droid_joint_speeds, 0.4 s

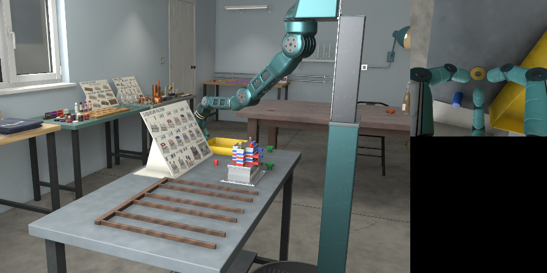R joints 26 42 43 15 -47 156, 611 -231 815, 0 0 -100, -99 15 0, 30, tips 0 -23 136, 20 12 136, -20 11 136. Torso joints 700. Base. Camera -158 1620 1316, 36 -91 -22, -93 -37 1

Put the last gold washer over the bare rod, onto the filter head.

[0.00, 0.08, -0.30, 0.06, 0.22, -0.09, 0.80, 0.000, 0.000, 0.000, 0.000, 0.000, 0.000, 0.000, 0.000, 0.000, 0.000, 0.000, 0.000, 0.000]
